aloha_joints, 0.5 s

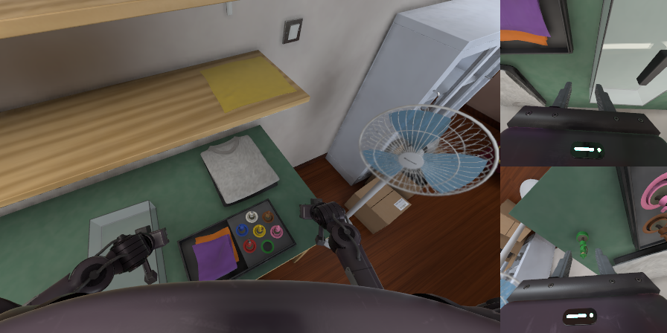R joints -18 12 -6 102 -6 -55 18, 444 -230 82, 47 -1 -88, 1 100 0, 45. L joints -43 55 -9 125 -5 -54 76, 323 317 137, 44 16 -88, -34 94 0, 45. Torso joints 900. Base. Head 0 54. Camera 124 1 821, 58 0 -81, 0 -100 0
[-0.755, 0.954, -0.149, 2.183, -0.081, -0.944, 1.322, 0.41, -0.321, 0.202, -0.100, 1.780, -0.106, -0.953, 0.311, 0.41, 0.900, 0.000, 0.000, 0.000, 0.002, 0.950]

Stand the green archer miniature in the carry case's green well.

[-0.758, 0.956, -0.149, 2.184, -0.077, -0.943, 1.321, 0.41, -0.215, 0.190, -0.135, 1.565, -0.078, -0.840, 0.293, 0.41, 0.900, 0.000, 0.000, 0.000, 0.004, 0.951]
